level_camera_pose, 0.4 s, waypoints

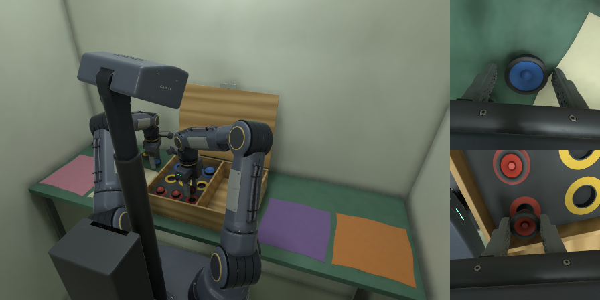R -129 731 863, 0 100 0, 49 0 87, 37. L -335 816 1175, 0 100 1, -8 1 -100, 72. Base. Camera 846, 0 54 84, 100 0 0
R468683466500600500549500587037 L416704544500600501492501400072 B500500500

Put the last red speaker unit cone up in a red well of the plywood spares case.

R468686466500600500549500587031
